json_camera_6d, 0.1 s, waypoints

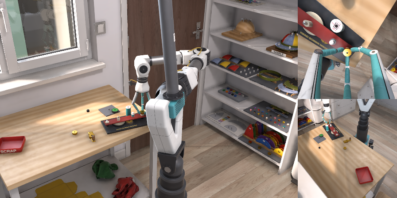R -39 76 1954, -1 87 48, 86 -24 44, 24, tips 0 -19 199, 15 10 199, -16 9 199. Base. Camera 1854, 1 -87 -49
{"arm": {"position": [-0.039, 0.076, 1.954], "rotation": [-0.504, -0.422, 0.754, 0.864, -0.237, 0.444], "gripper": 0.024, "thumb": [0.000, -0.019, 0.199], "index": [0.015, 0.010, 0.199], "middle": [-0.016, 0.009, 0.199]}, "base": [0.000, 0.000, 0.000]}

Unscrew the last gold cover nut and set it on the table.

{"arm": {"position": [-0.039, 0.074, 1.952], "rotation": [-1.000, -0.016, 0.013, 0.019, -0.484, 0.875], "gripper": 0.009, "thumb": [0.000, -0.007, 0.195], "index": [0.000, -0.001, 0.193], "middle": [0.001, 0.000, 0.194]}, "base": [0.000, -0.001, 0.001]}
